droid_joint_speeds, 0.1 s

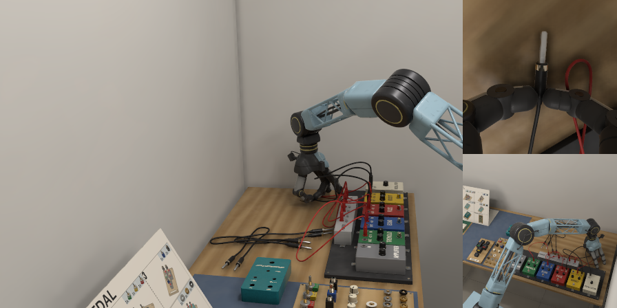R joints -1 51 -42 74 28 66 81, 795 -331 15, -4 -9 -100, -52 -85 10, 4, tips 0 -15 158, 30 97 175, 0 13 160, -30 100 174. Torso joints 321. Base. Camera 241 1500 722, 41 -87 -27, -91 -41 -5

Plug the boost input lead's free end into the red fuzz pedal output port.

[0.00, 0.01, 0.01, 0.01, 0.00, -0.02, 0.00, 1.00, 0.000, -0.034, 0.015, 0.000, 0.023, -0.003, 0.000, 0.040, 0.026, 0.000, 0.015, -0.010, 0.000, 0.000, 0.000, 0.00]
